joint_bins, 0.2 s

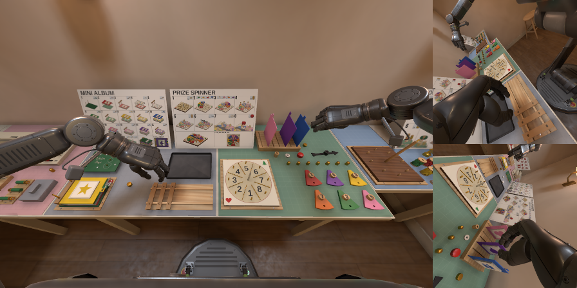R joints 100 73 -104 79 137 -59 -108, 518 -417 208, 50 4 -87, 2 100 5, 8, tips 15 35 125, 23 58 125, 7 59 125, -10 40 66, -21 39 59. L joints 83 73 -86 124 112 -61 -47, 319 202 174, 0 0 -100, 1 100 0, 27, tips 14 -26 124, 24 -67 126, 6 -68 125, -10 -40 66, -21 -39 59. Torso joints 315. Base. Head 0 47. Camera 83 -4 604, 66 0 -75, 0 -100 0

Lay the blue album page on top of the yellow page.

128 128 128 128 128 128 128 23 128 128 128 128 128 128 128 128 128 128 128 128 128 128 128 128 128 128 128 128 128 128 71 128 128 128 128 128 128 128 128 128 128 128 128 128 128 128 128 130 115 128 128 128
